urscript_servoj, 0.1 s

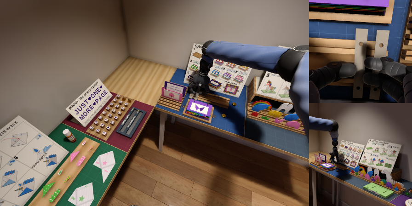R joints 83 25 -106 60 -70 3 56, 946 -245 797, 0 0 -100, 33 94 0, 12, tips 0 -19 158, 15 15 159, -15 16 159. Torso joints 776. Base. Camera 136 1 1589, 65 6 -75, 9 -100 0
servoj([1.4422, 0.4333, -1.8527, 1.0428, -1.2207, 0.0607, 0.9746])
rq_move(235)
set_thumb([0.000, -0.019, 0.158])
set_index([0.015, 0.015, 0.159])
set_middle([-0.015, 0.016, 0.159])
set_torso([0.776])
set_base([0.000, 0.000, 0.0000])

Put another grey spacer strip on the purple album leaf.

servoj([1.4428, 0.4334, -1.8529, 1.0448, -1.2234, 0.0600, 0.9758])
rq_move(255)
set_thumb([0.000, -0.017, 0.157])
set_index([0.015, 0.014, 0.159])
set_middle([-0.015, 0.014, 0.159])
set_base([0.000, 0.000, -0.0001])
